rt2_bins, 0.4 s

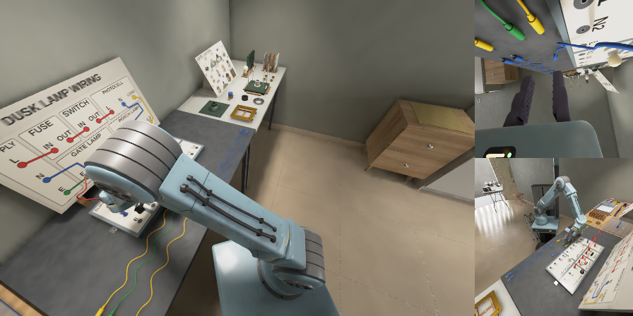R 422 340 93, 49 -46 -74, 69 73 0, 27. Base. Camera 14 165 677, 63 -17 -76, -26 -97 0

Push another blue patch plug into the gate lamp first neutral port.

0 174 78 117 152 151 105 158 128 128 128
